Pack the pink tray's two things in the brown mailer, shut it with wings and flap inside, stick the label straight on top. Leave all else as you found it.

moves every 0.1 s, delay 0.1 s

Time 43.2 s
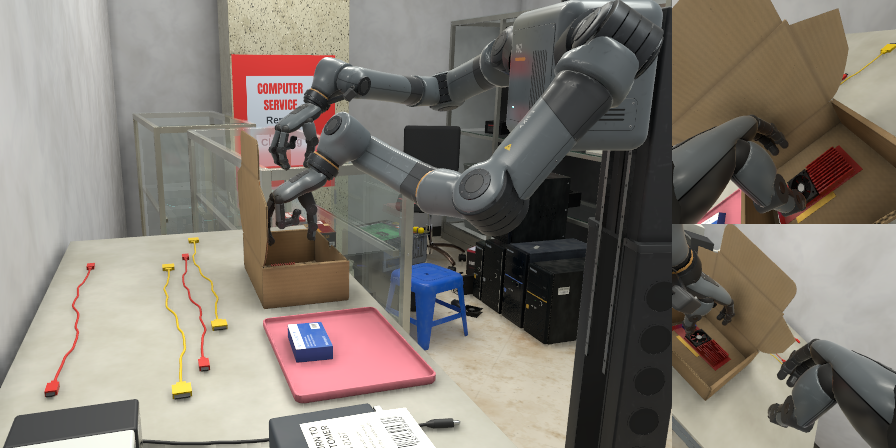C515 R477552591500600500411500455036t517521624i526573625m506572625r487540567e572515655 L478577533499600500596500529066t517495624i527412625m506412625r487459567e558548472

L520497444
L520501442
L520502443500500499500
L519503445
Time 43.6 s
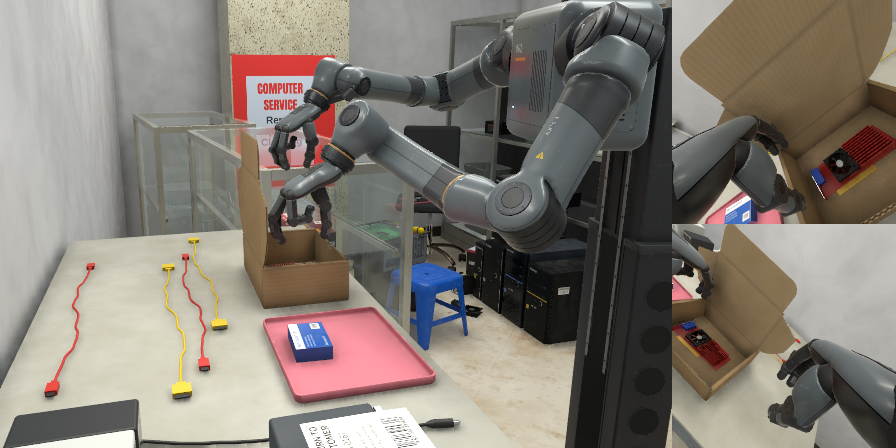C515 R477552591500600500411500455036t517521624i526573625m506572625r487540567e572515655 L486573511500600500596500529066t517495624i527412625m506412625r487459567e569550455

L515505444e536493461
L511509443500501499500
L505515443500503499500
L499520445500503500500
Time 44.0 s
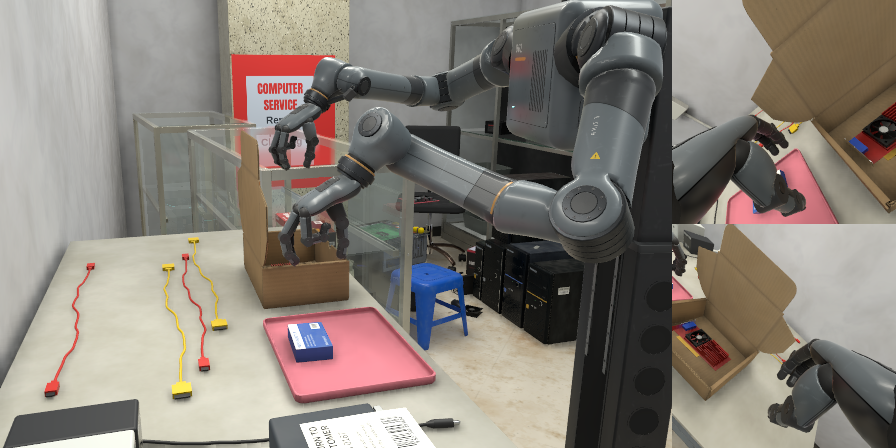C515 R477552591500600500411500455036t517521624i526573625m506572625r487540567e572515655 L493575486500600500596500528066t517495624i527412625m506412625r487459567e585548438

L495522449500503500500
L493521455500504500500
L495514470
L498506486
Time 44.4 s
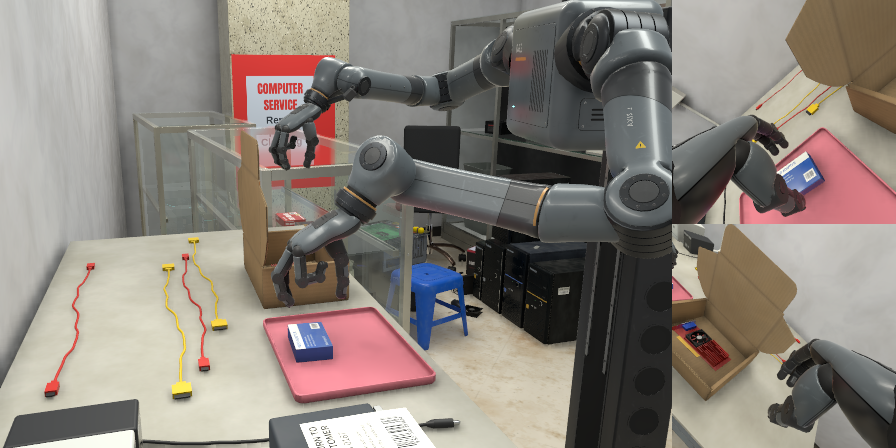C515 R477552591500600500411500455036t517521624i526573625m506572625r487540567e572515655 L491584464501600500598499522066t517495624i527412625m506412625r487459567e595543429

hold
hold
hold
hold
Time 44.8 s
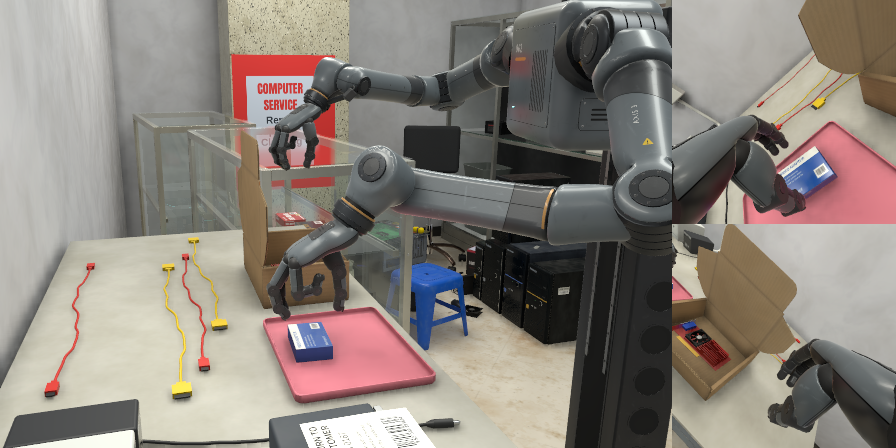C515 R477552591500600500411500455036t517521624i526573625m506572625r487540567e572515655 L491585460500600500598500521066t517495624i527412625m506412625r487459567e597542428

L500518500
L500535500e503507506
L500534500
L499523500
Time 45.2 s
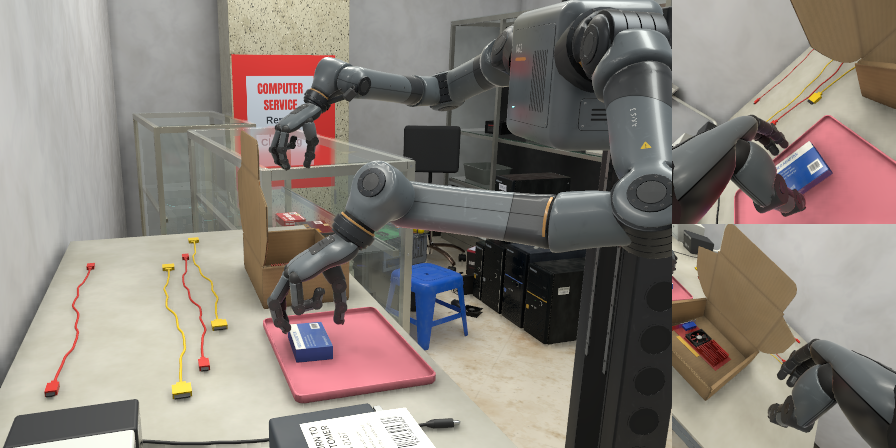C515 R477552591500600500411500455036t517521624i526573625m506572625r487540567e572515655 L491593460501600500598499521066t517495624i527412625m506412625r487459567e597543430

L500512500
hold
hold
hold
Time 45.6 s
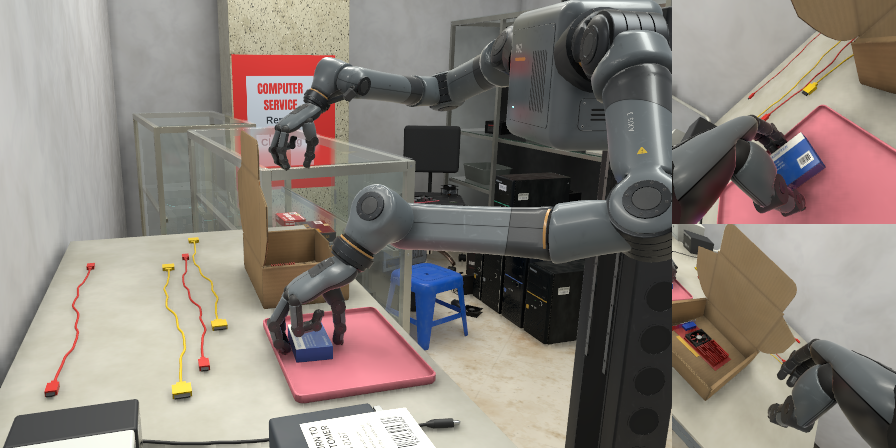C515 R477552591500600500411500455036t517521624i526573625m506572625r487540567e572515655 L491599460500600500598500521066t517495624i527412625m506412625r487459567e597545431

L500500500
Lt500497500i500504500m500505500
hold
Li500504500m500505500
Lt500497500i500504500m500505500
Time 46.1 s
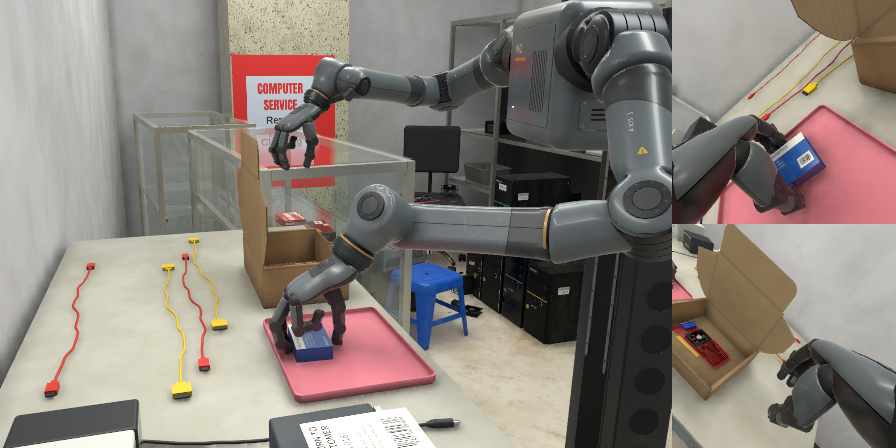C515 R477552591500600500411500455036t517521624i526573625m506572625r487540567e572515655 L491599460500600500598500521060t517492624i527416625m506416625r487459567e597545431

Li500505500m500505500
Lt500497500i500505500m500505500
Lt500497500i500505500m500506500
Lt500502500i500505500m500501500
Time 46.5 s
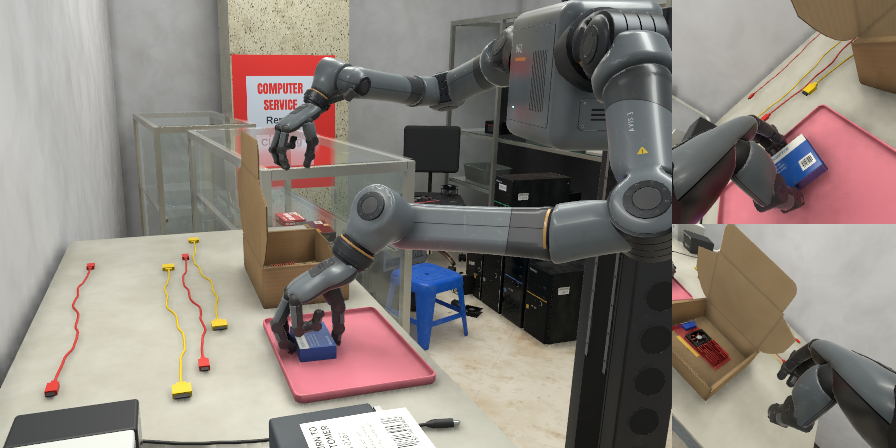C515 R477552591500600500411500455036t517521624i526573625m506572625r487540567e572515655 L491599460500600500598500521053t517490624i527421625m506421625r487459567e597545431

Lt500497500i500501500m500502499
Lt500490499i500503499m500504498r500500498
Lt501483498i500505499m500507498r500500497
Lt501484498i500506499
L500496500t501483498i499509499m500510498r500500497
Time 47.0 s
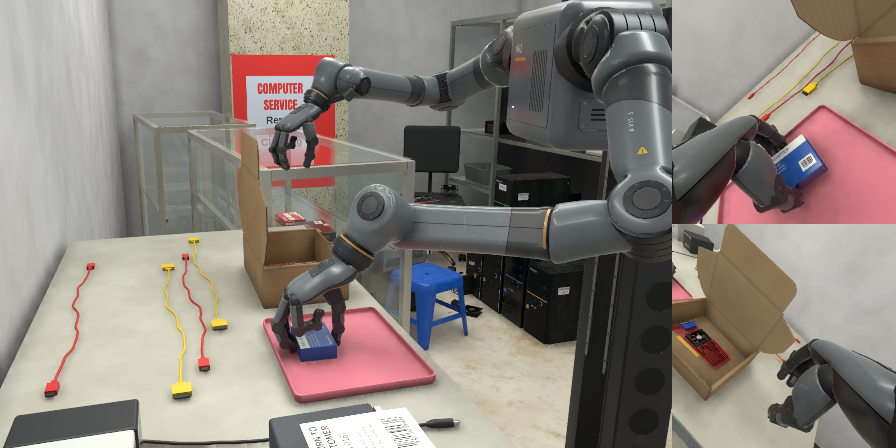C515 R477552591500600500411500455036t517521624i526573625m506572625r487540567e572515655 L491599460500600500598500521051t517489624i526422625m506423624r487459565e597545431

L500490500r500500497
L500482500
L500476500r500500497
L500472500
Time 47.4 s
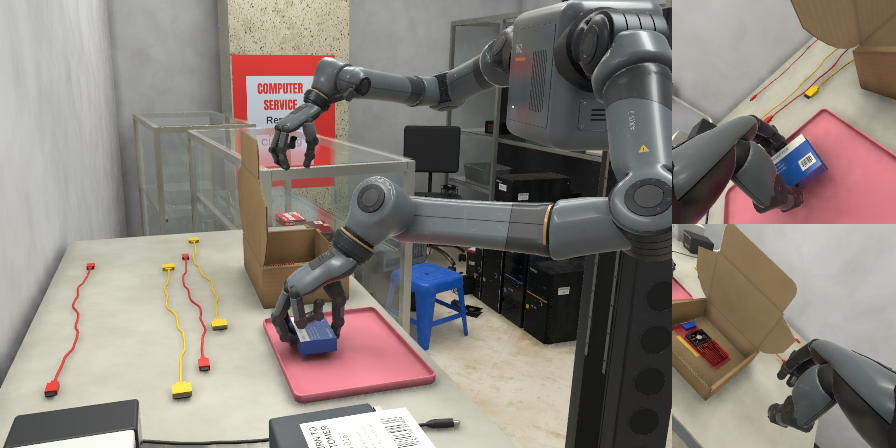C515 R477552591500600500411500455036t517521624i526573625m506572625r487540567e572515655 L491595460500600500598500521049t517489624i526423625m506423624r487459561e597544430

L500470500
L500474499r500499497
L500485500
L500494500
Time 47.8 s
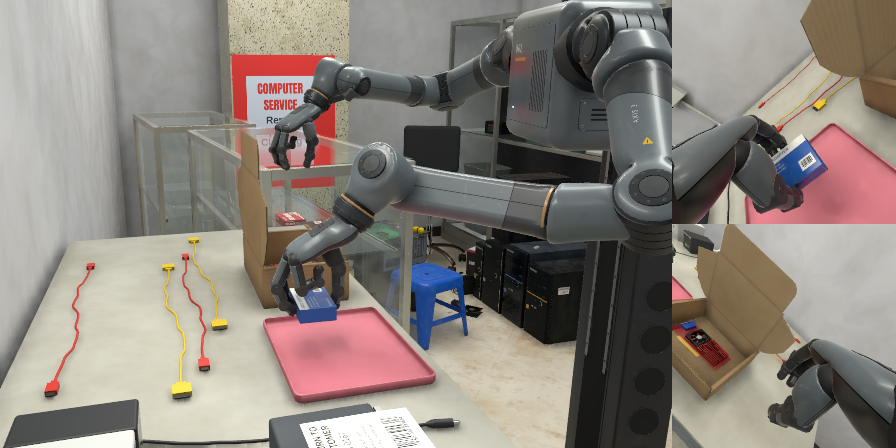C515 R477552591500600500411500455036t517521624i526573625m506572625r487540567e572515655 L491583460500600500598500521049t517489624i526423625m506423624r487459559e596541428

hold
Lr500499499
hold
hold
L504492524500498500500e493504505
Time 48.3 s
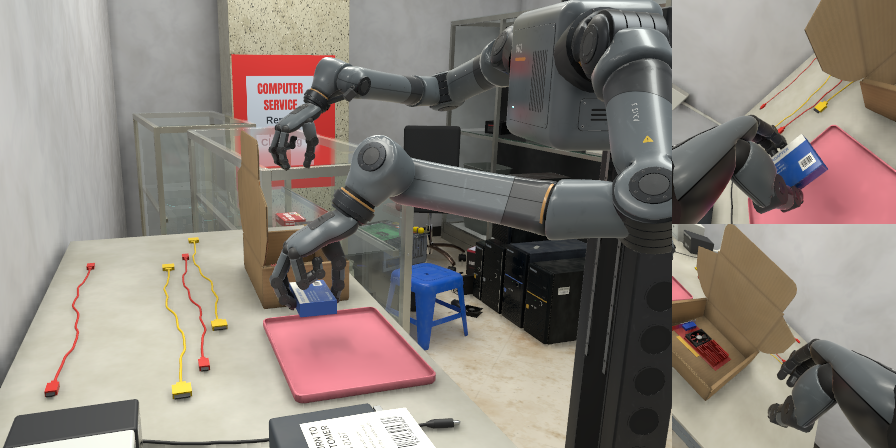C515 R477552591500600500411500455036t517521624i526573625m506572625r487540567e572515655 L491582460500600500598500521049t517489624i526423625m506423624r486457556e596541428

L508484549500496500500e484511514
L506481560500496500500e476515522
L502484560500497500500e471516527
L496488560500498500500e466514532
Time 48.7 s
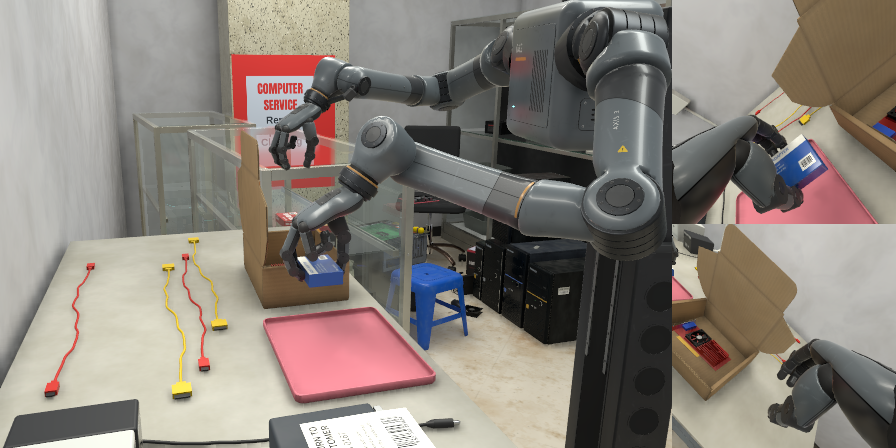C515 R477552591500600500411500455036t517521624i526573625m506572625r487540567e571515655 L493577477500600500597500526049t517489624i526423625m506423624r486457556e590545433

L491493559500498500500e462510536
L485496558
L482498558
L481499558
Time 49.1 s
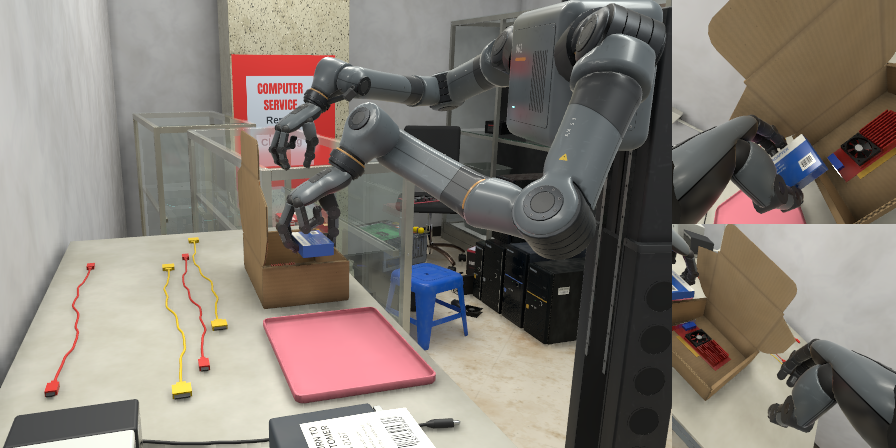C515 R477552591500600500411500455036t517521624i526573625m506572625r487540567e572515655 L487573506500600501596500529049t517489624i526423625m506423624r486457556e574550448

L481500557
L482503554500501501500e472492541
L484510547e478491535
L489525529500500501500e491497523
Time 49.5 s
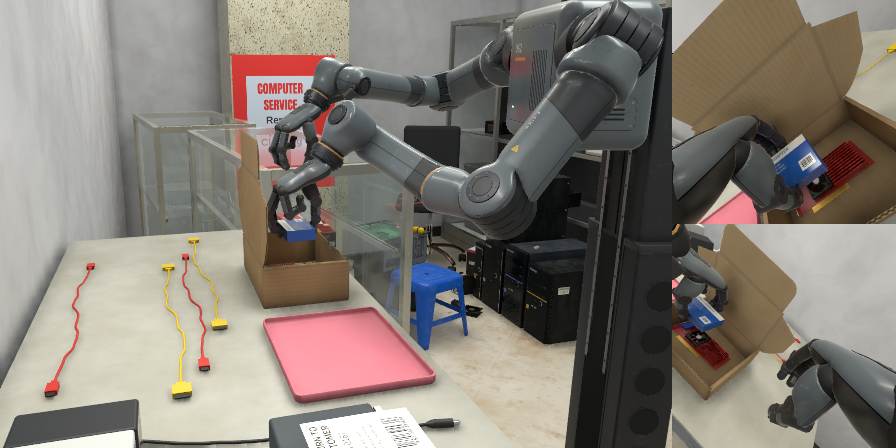C515 R477552591500600500411500455036t517521624i526573625m506572625r487540567e572514655 L479574530500600500596500528049t517489624i526423625m506423624r486457556e559548468

L495537511e503504509
L499537500e507506501
L500531498
L500523498
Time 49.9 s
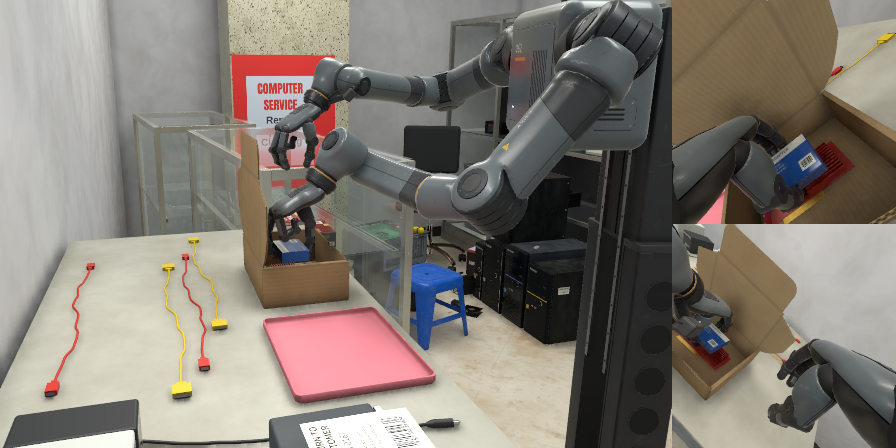C515 R477552591500600500411500455036t517521624i526573625m506572625r487540567e572515655 L477589536500600500596500529049t517489624i526423625m506423624r486457556e558548474

L500515499
L500508499
hold
hold
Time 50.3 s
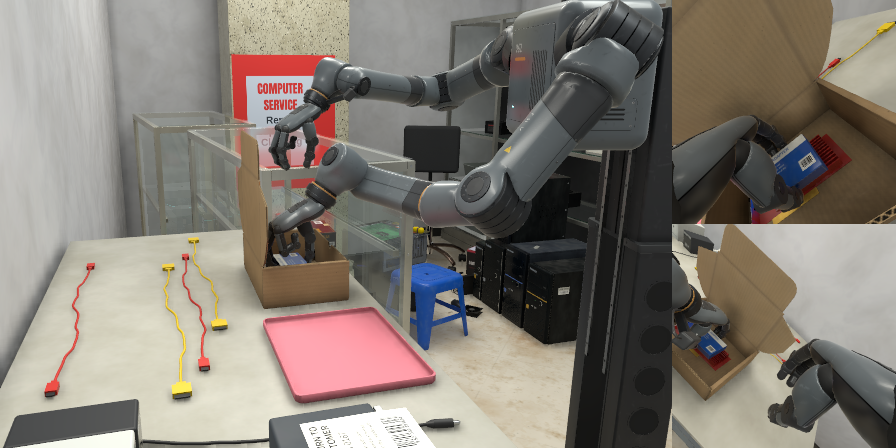C515 R477552591500600500411500455036t517521624i526573625m506572625r487540567e572515655 L476594536500600500596500529049t517489624i526423625m506423624r486457556e560549474

hold
Lt501488499i500506499m500507499
Lt500496500i500502500m500502500
Lt500501500i500499500m500499500
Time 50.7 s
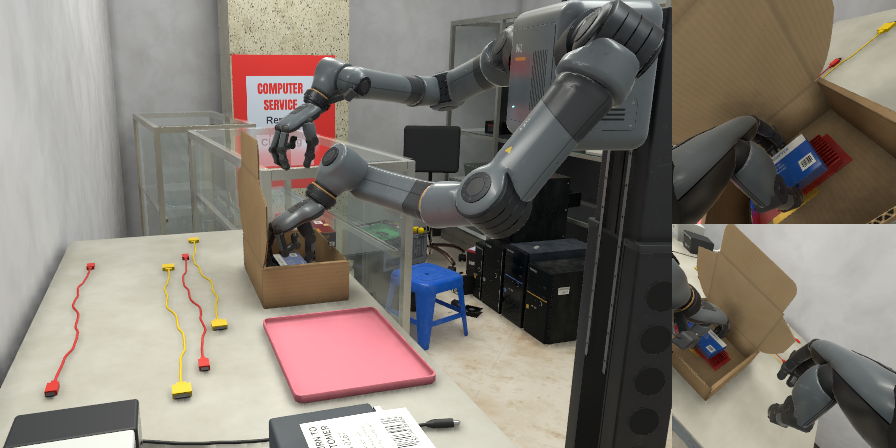C515 R477552591500600500411500455036t517521624i526573625m506572625r487540567e572515655 L476594535500600500596500529050t517489623i526423625m506423625r486457556e560549474

L500499500t500501500i500499500m500499500
Lt500501500i500498500m500498500
Lt500502500i500498500m500498500
Lt500505500i501493500m500493500r500501502
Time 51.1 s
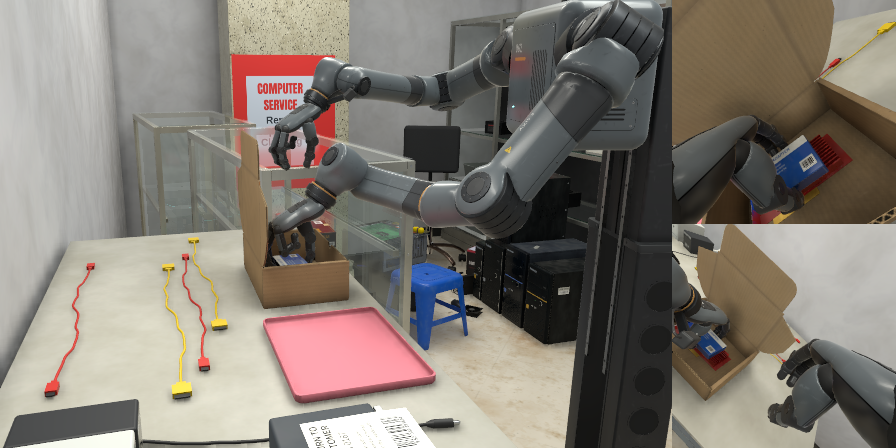C515 R477552591500600500411500455036t517521624i526573625m506572625r487540567e572515655 L476594535500600500596500529054t517491624i526421625m506421625r486457556e560549474

Lt500505500i501492500m500492500r500501505
Lt500502500r500503506
Lt500499500r500502506
Lr500501505
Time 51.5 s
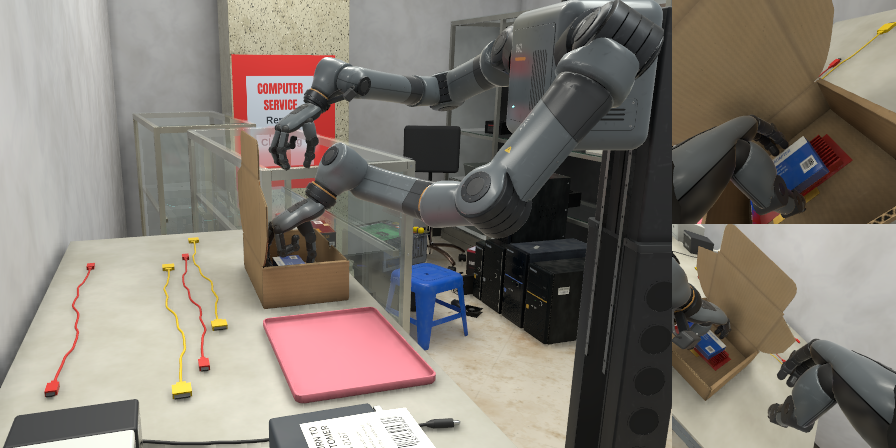C515 R477552591500600500411500455036t517521624i526573625m506572625r487540567e572515655 L476594536500600500596500529066t517496624i527413625m506413625r487460561e560549474

Lr500500504
L501498500
L501491500
L500483500
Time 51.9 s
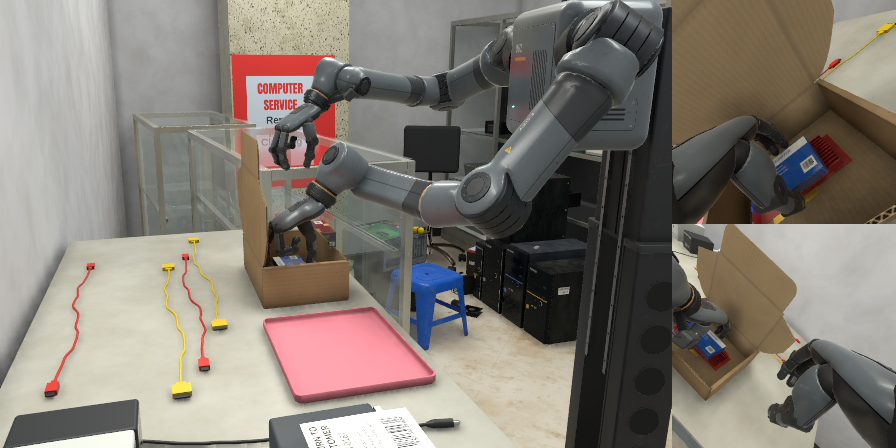C515 R477552591500600500411500455036t517521624i526573625m506572625r487540567e572515655 L477593536500600500596500529065t517494624i527412625m506413625r487460566e560549474

L500471500
R499497498 L501461498
R492483485 L505459486503500500500e498497484
R485468472 L510462471506500501500
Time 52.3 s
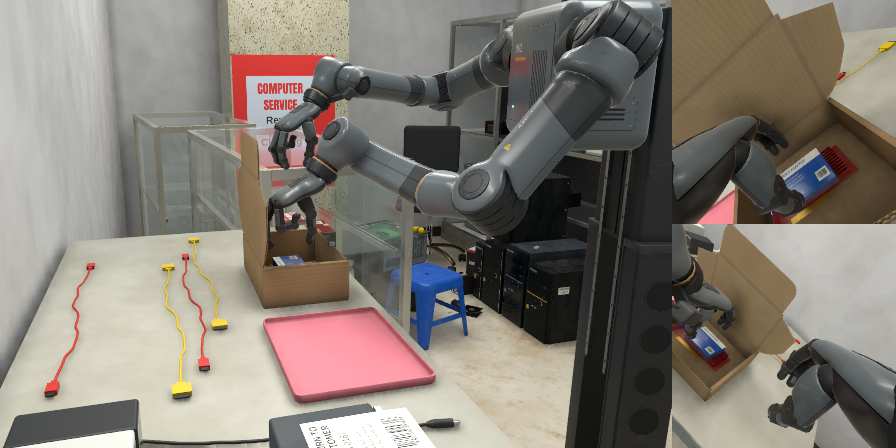C515 R476552591500600500411500455036t517521624i526573625m506572625r487540567e571514655 L477582535500600500596500529065t517494624i527412625m506413625r487460566e558548474

R481461464 L514473455509500502500
R481460462 L517484444511500502500
R482460463 L519490441511500502500
R482461464500501500500 L520490443511500503500e548502455
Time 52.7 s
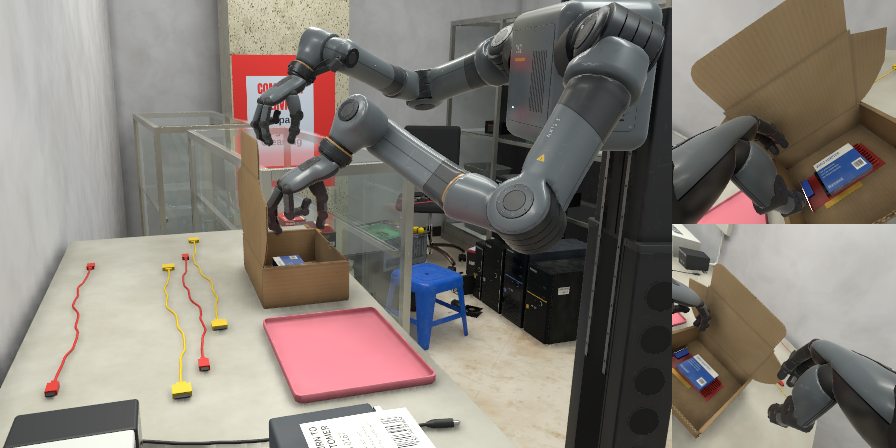C515 R469536577500600500411500455036t517521624i526573625m506572625r487540567e556513646 L482569518496599513596500529065t517494624i527412625m506413625r487460566e567551458

R483468461499503500500 L519489445512500503500
R484476456499504500500 L516488445513500503500
R487487450500506500500 L505487450517499504500
R490495446500508500500 L492484459521499505500
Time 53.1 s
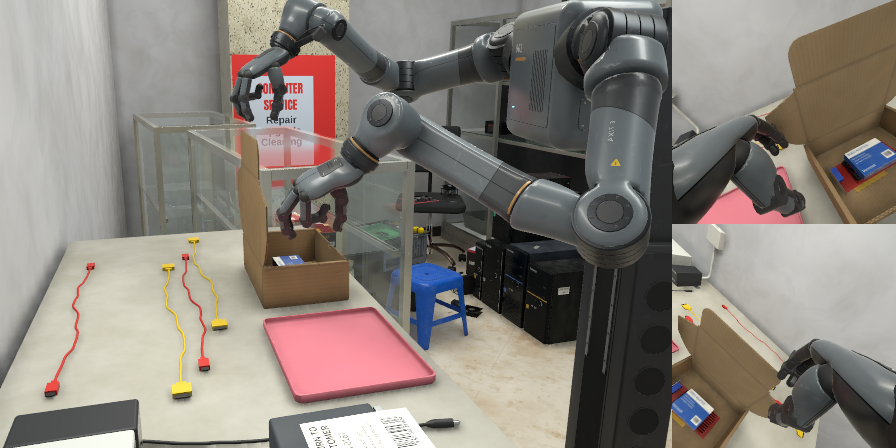C515 R462522560501600500409501458036t517521624i526573625m506572625r487540567e541508632 L491564494491595530596500528065t517494624i527412625m506413625r487460566e590550440

R491501445500509501500 L479483475522500506500
R492503449500508501500 L469484488522500506500
R495503470500505500500 L466485495522499506500
R499501491 L469486497520499506500
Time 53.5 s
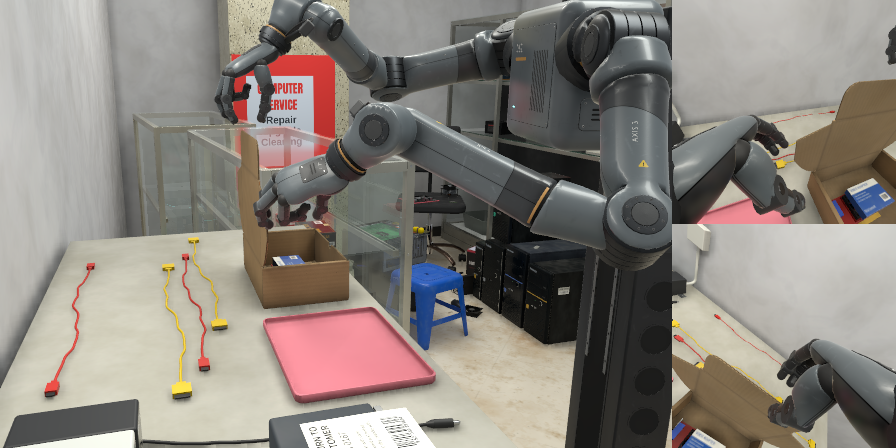C515 R458521534501600500405501470036t517521624i526573625m506572625r487540567e530506613 L481555482482576562596500528065t517494624i527412625m506413625r487460566e596550438

L481491500513500504500
L492495501505500502500
hold
hold
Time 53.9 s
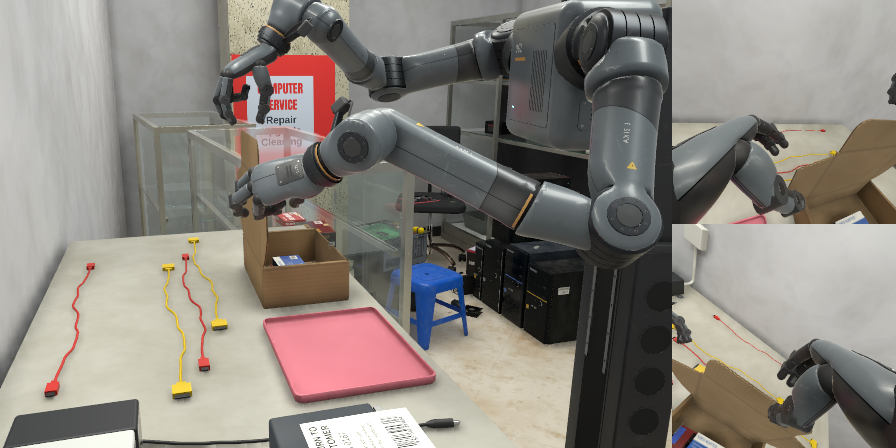C515 R458521534501600500404501471036t517521624i526573625m506572625r487540567e529506611 L473551482478564573596500528065t517494624i527412625m506413625r487460566e591551440

hold
hold
R499508501t500503500i500497500m500497500
R499516501t500505500i499494500m500495500 L500499501
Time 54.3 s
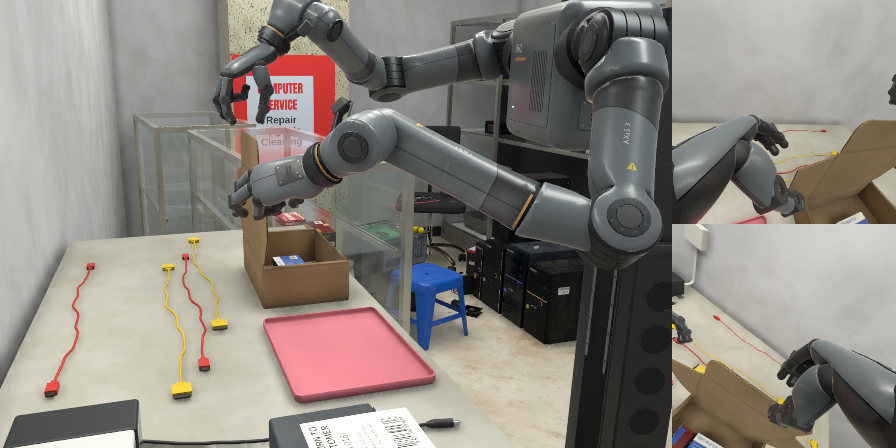C515 R458522533501600500404501471036t517521624i526573625m506572625r487540567e530506611 L473552481478564573596500529065t517494624i527412625m506413625r487460566e591551441

R500520500500500501500t500505500m500495500
R500519499t500505500i499494500m500495500
R499519500t500504500i499494500m500495500
R500517500t500504500i499494500m500495500e503506503
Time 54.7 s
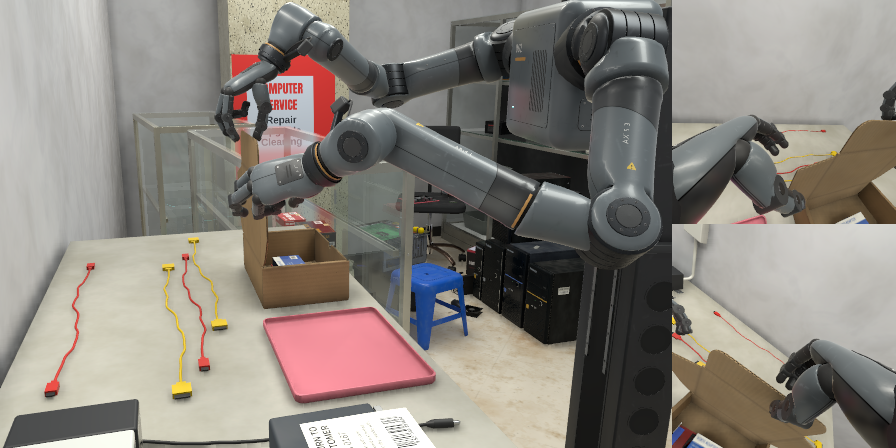C515 R457530533500600500404500471023t517526624i525566625m506566625r487540567e531510612 L473552482478564573596500529065t517494624i527412625m506413625r487460566e591551441

R500511500t500504500i499494500m500495500e502502503
Rt500504500i499494500m500495500
Rt500505500i499494500m500495500
Rt500505500i499493500m500495500
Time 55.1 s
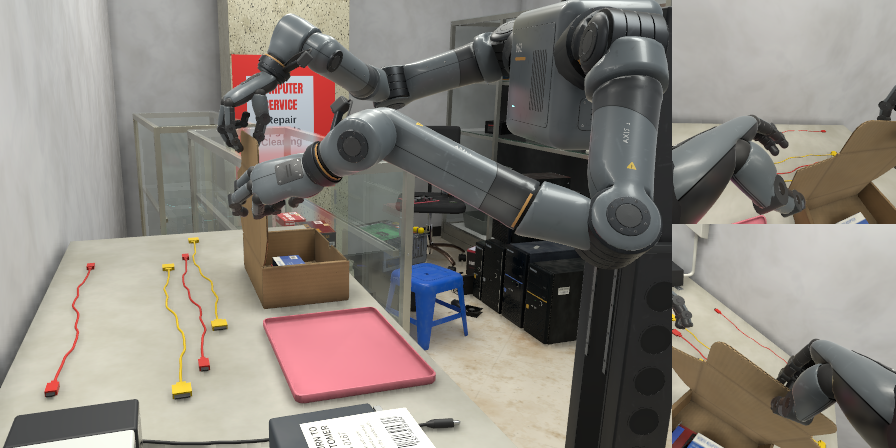C515 R457534533500600500404500471012t517531624i525558625m506560625r487540567e532512613 L473551482478564573596500529065t517494624i527412625m506413625r487460566e591551441

Rt500505500i499494500m500495500
Rt500505500i500496499m500495500
Rt500505500m500495500
R501500500499500501500t500505498i500495498m500498498
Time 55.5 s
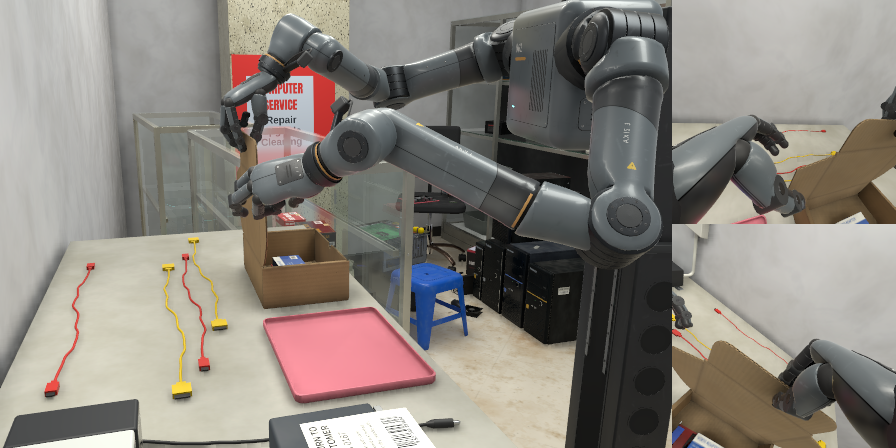C515 R457534533500600500404500471002t517535624i524553625m506555625r487540567e532512613 L473552482478564573596500529065t517494624i527412625m506413625r487460566e591551441

R504501501498500507500t501514494i499490496m500495496r500500498
R509503503496500514500t503523490i499485495m500491494r500500497
R512504504495500517500t503524489i499485494m500490495
R512506505495500518500r500500497
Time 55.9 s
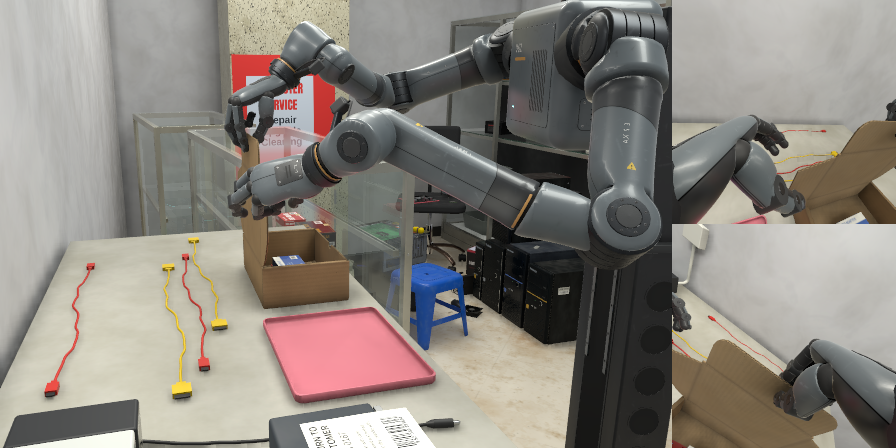C515 R458534534489599497405488471000t517538623i524552625m506553623r487540565e534515617 L473552481478564573596500529065t517494624i527412625m506413625r487460566e591551441

R511508504495500517500i499485493r500500497
R510510504495500517500 L499501500
R509511504495500517500t504523491i499484493r500500497
R508513504495501516500e523521512
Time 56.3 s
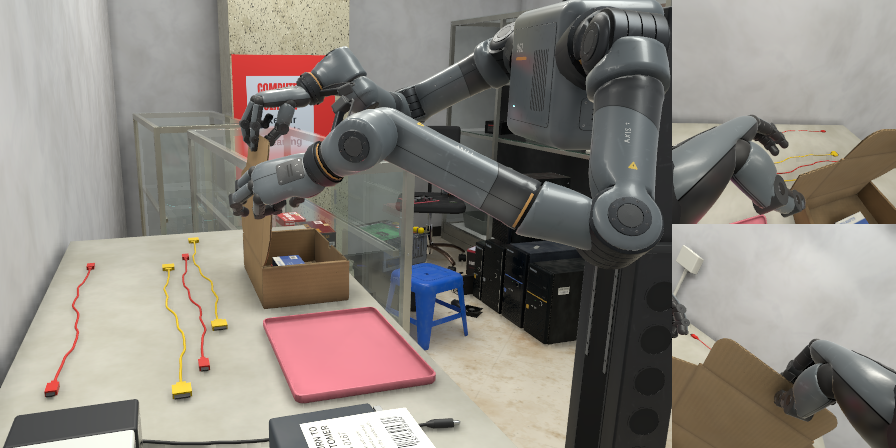C515 R463535535460591487413458474000t517539622i524552625m506553624r487540561e543524626 L473551482478564573596500529065t517494624i527412625m506413625r487460566e591551441

R508515504496501516500e524522510
R507517504496500517500t504522491r500501498e526525507
R505519504495500517500e528526504
R504521503495500516500
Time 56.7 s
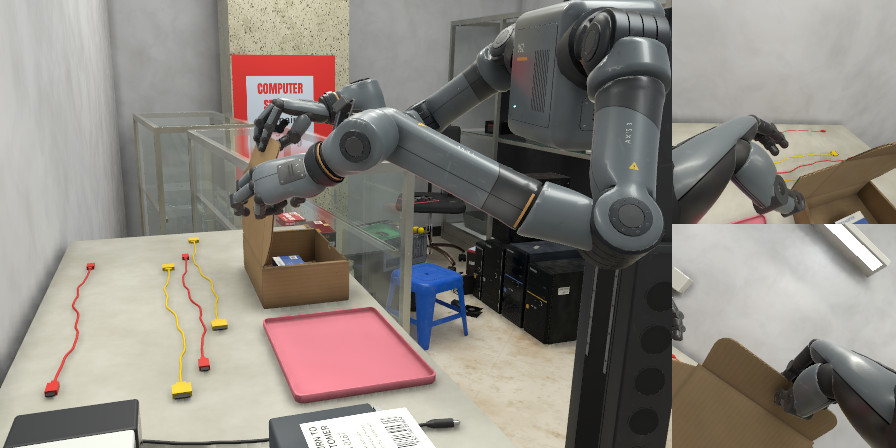C515 R467536536437575481428434478000t517540623i524553625m506553624r487541559e553533630 L474551482478564573596500529065t517494624i527412625m506413625r487460566e591551441

R503522503496501516500t503522490i499484493m500489494r500501498
R502524503496501516500
R501524503495500516500e522519495
R500524503495500516500e515512496
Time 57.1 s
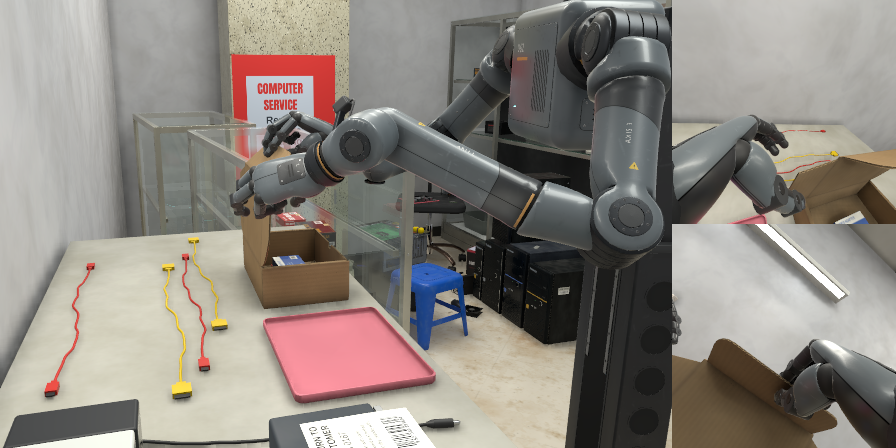C515 R470540537420555476448416484000t517540622i524553626m506554624r487542557e565543630 L474551482478564573596500529065t517494624i527412625m506413625r487460566e591551441

R499524503496500515500
R499523503496500515500
R498521502496500513500
R496520501497500511500
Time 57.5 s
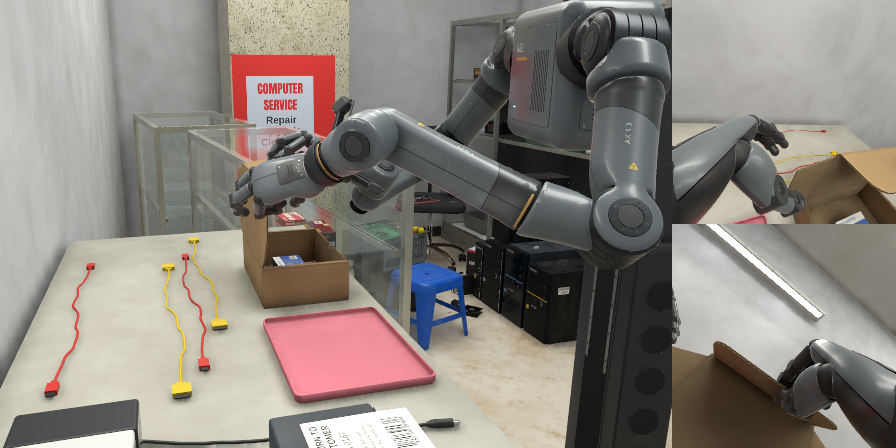C515 R471546537409531472471405491000t517539623i524553625m506554624r487542556e569547628 L474551481478564573596500529065t517494624i527412625m506413625r487460566e591551441

R496517501498500506500
R496513501500500501500
hold
hold
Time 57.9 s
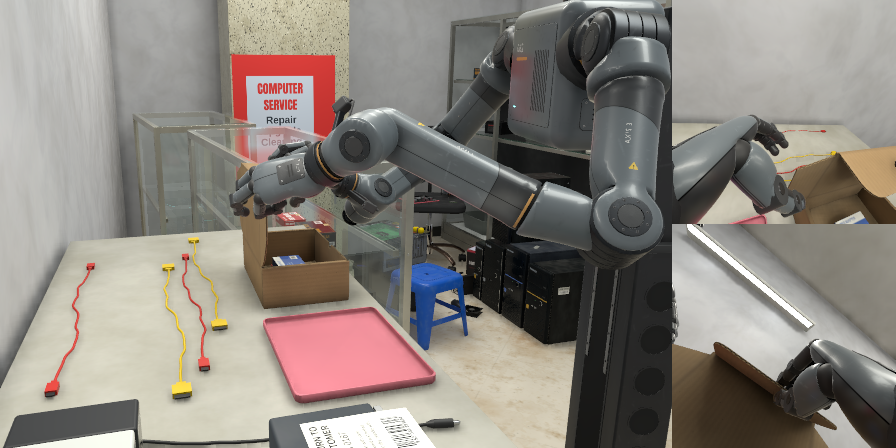C515 R470548537406519471481402494000t517539623i524554626m506555624r487542556e566546626 L474551482478564573596500529065t517494624i527412625m506413625r487460566e591551441

R497502502503501490500t502518493i499487495m500491496r500501500 Lt500497500i500503500m500503500
R497494501505501482500t501506498i500495499m500497499r500501500 Lt500492500i499509500m500508500
R496491501506500480500t500499500i500501500m500501500r500499500 Lt500488500i499512500m500512500
R496490501505499481500t500499500i500501500m500502500r500499500 Lt500489500i499511500m500511500
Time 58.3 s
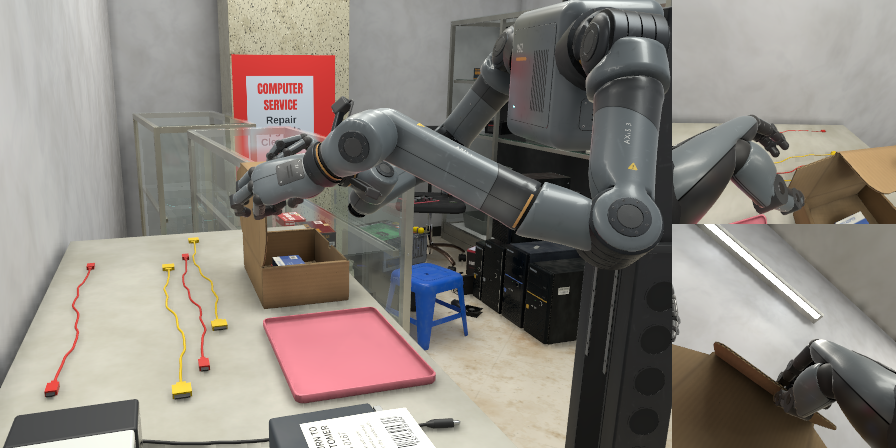C515 R470546537410535473467406490000t517538623i524555626m506555624r486543556e569547627 L473552482478564573596500529055t517489624i527418625m506418625r487460566e591551441

R495489501505500482500t500498500i500502500m500502500 Lt500497500i500501500m500502499
R494489500505500483500t500498500i500505501m500503500 Lt500501500i500501500m500502500
R493488499505500483500t500495500i500503498m500506500r500500502 L499501500t500497500i500502500m500502500
R493488498505500483500t500489500i502517497m500511500r500499505 Li500504500m500504500
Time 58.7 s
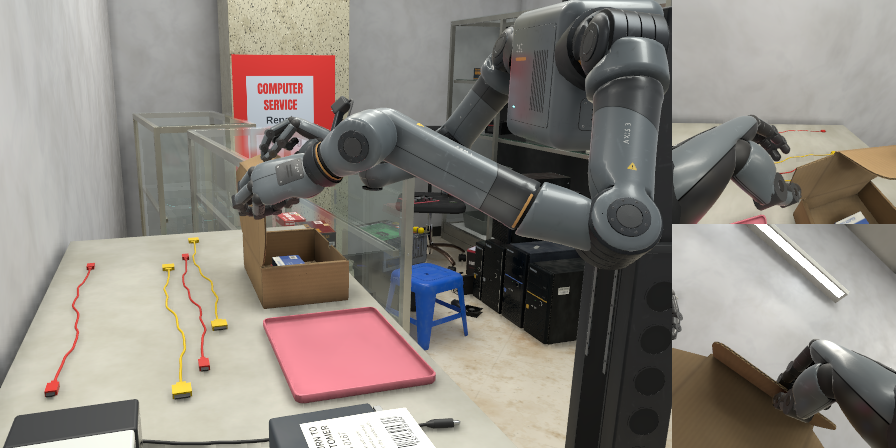C515 R468542537423559476443419483005t517535623i524556626m506558624r487542556e569548627 L473551482478564573596500529043t517484624i526424625m506424625r487460566e591551441

R498487498505500483500t500484500i502522495m500515500r500499507 L499500501501499500500t500498500i500502500m500502500
R504485501505500484500t500489500i502516498r500498506 Lt500497500i500502500m500502500
R511482505505500484500i501506501m500506501r500499505 L500500500500500500500t500499500i500501500m500499500
R515482512504501483500 Li500499500m500499500
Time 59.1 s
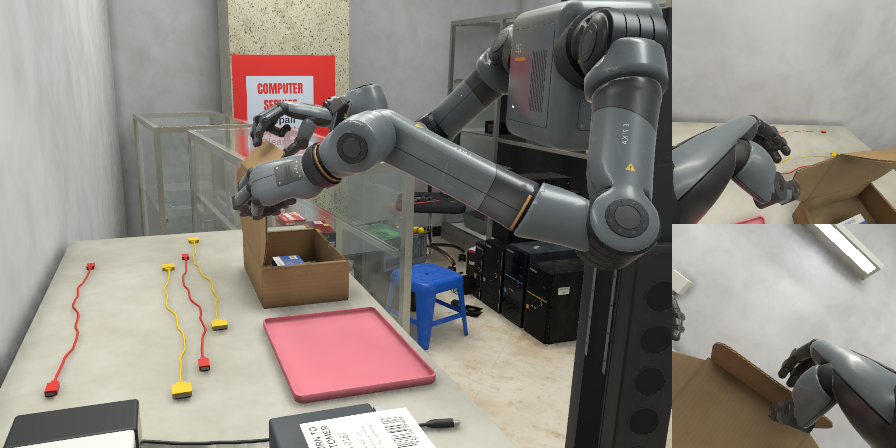C515 R469536537440578481426437477036t517521623i526575623m506573624r487540564e559540628 L473552482478564574596500529036t517480624i526427625m506428625r487460566e591552441

R509491529502502480500r500500502e494476520 L501500500i500499500
R499502548500504478500i500499501e503474528
R494508559500505477500 L499500501
R493510560499505476500
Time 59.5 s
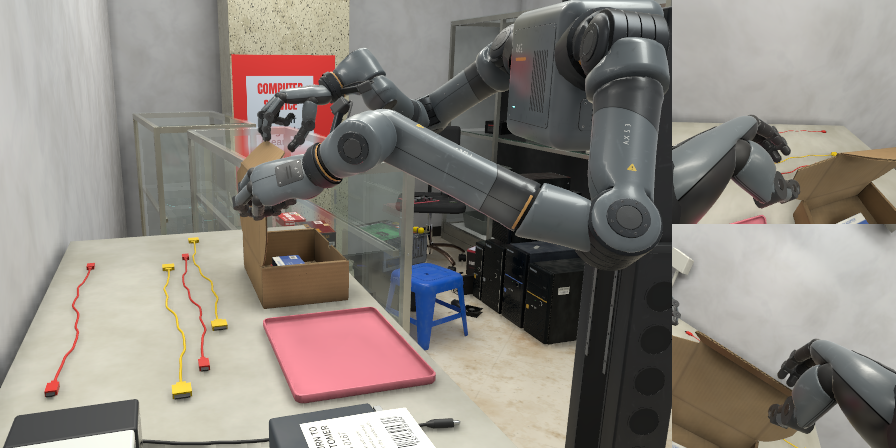C515 R472534549461591485411459479037t517520623i526574624m506573625r487540566e557530637 L473552481478564574596500529036t517479624i526427625m506427625r487460566e591551441

R491510558498505476500
R489511554495504478500
R481513539489500482500 L500501500
R474515523482497487500
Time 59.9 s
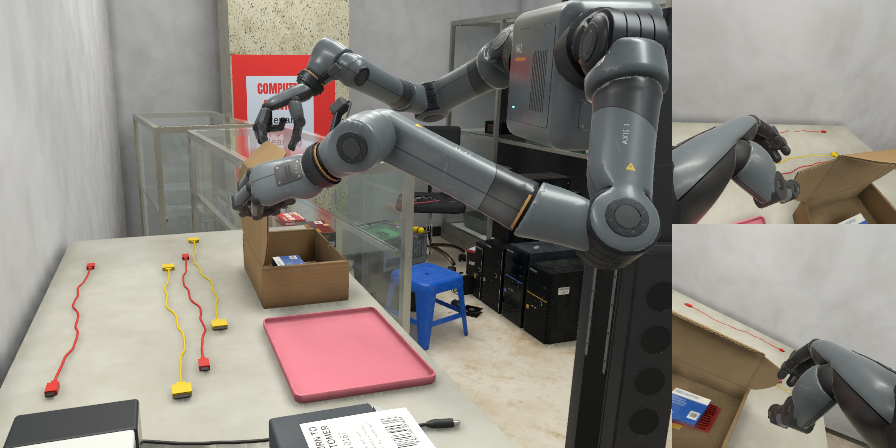C515 R468540577497598481401494486037t517520623i526574625m506573625r487540566e561521646 L473552482478564574596500529036t517479624i526427625m506427625r487460566e591551441

R470515511478496492500
R469515504477495495500
R469515501477495496500
R469516501477495496500
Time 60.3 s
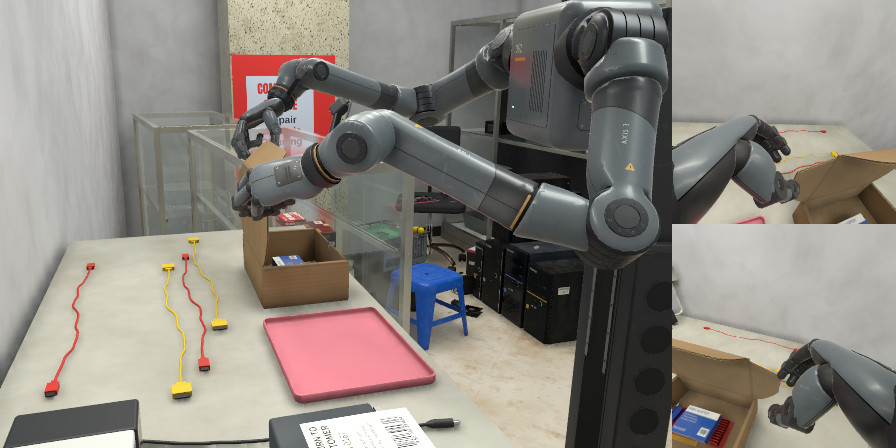C515 R456546580512586451402502478037t517520623i526574625m506573625r487540566e558523642 L473552482478564573596500529036t517479624i526427625m506427625r487460566e591552441

R470516501478496496500
R474515500481496497500
R483510499487498498500
R493504499494499499500
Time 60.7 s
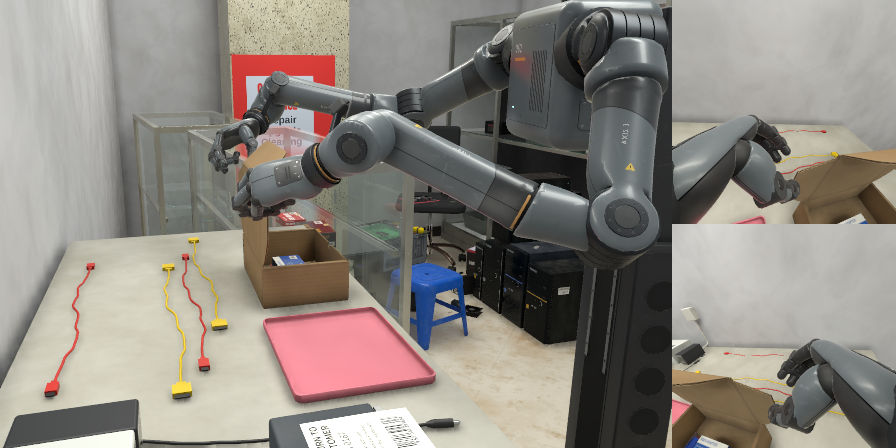C515 R444552579522566428404500471037t517520623i526574625m506573625r487540566e547526630 L473552482478564573596500529036t517479624i526427625m506427625r487460566e591552441

R499501500
R501500500
hold
hold
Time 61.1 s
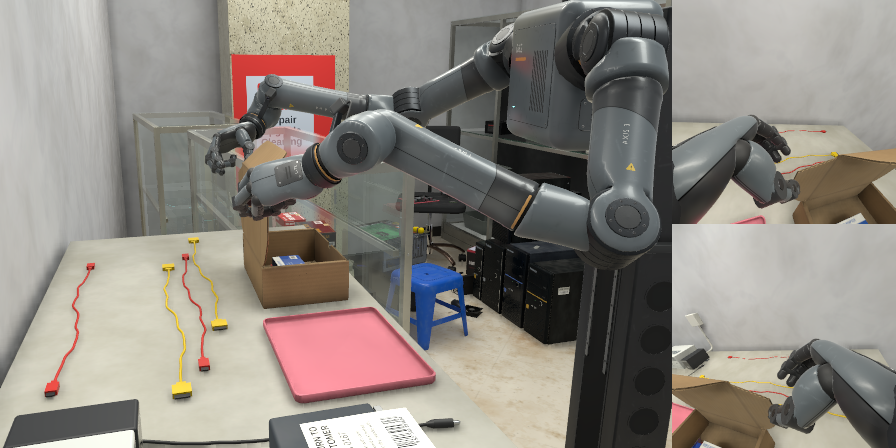C515 R443552579522564427405499470037t517520623i526574625m506573625r487540566e545525627 L473552482478564574596500529036t517479624i526427625m506427625r487460566e591552441

hold
hold
Le501494491
L500500499500499500500e502483477
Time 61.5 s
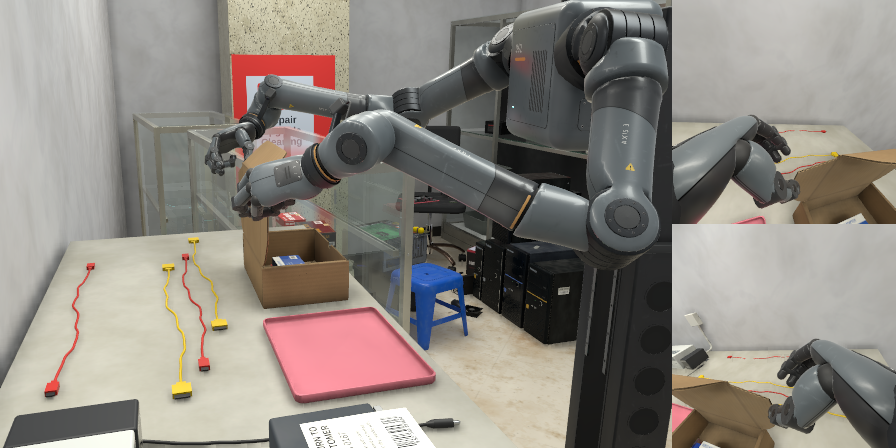C515 R443552579522564427404499470037t517520623i526574625m506573625r487540566e545525627 L473552482478564574596500529036t517479624i526427625m506427625r487460566e591552441

Le502475469
L500500498e501471468
L501501498e499469471
L501501498e498468474
